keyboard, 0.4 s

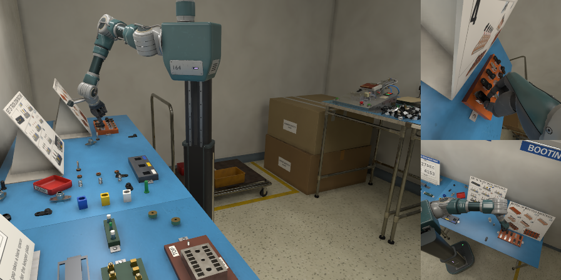R -578 428 1643, 34 93 12, -39 2 92, 1, tips 16 36 125, 16 58 125, 7 45 63, -10 43 56, -22 42 51. Base. Camera 1389, 0 30 95, 100 -1 0

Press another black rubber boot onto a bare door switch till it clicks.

> f11 x1
